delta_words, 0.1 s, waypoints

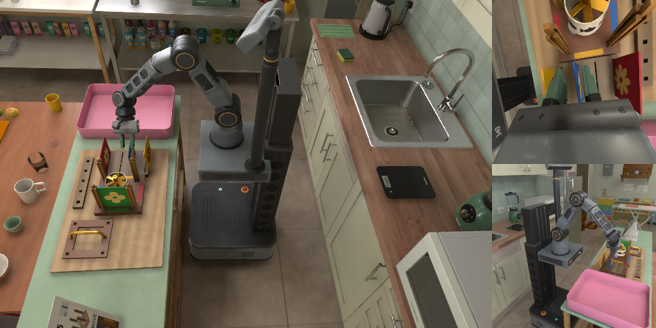R -405 1158 1001, 4 80 -60, -100 -1 -9, 28. Base. Camera 1336, 6 78 62, 100 -7 0

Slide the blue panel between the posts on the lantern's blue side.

R right 1 down 13 tipaway 0 B500500501
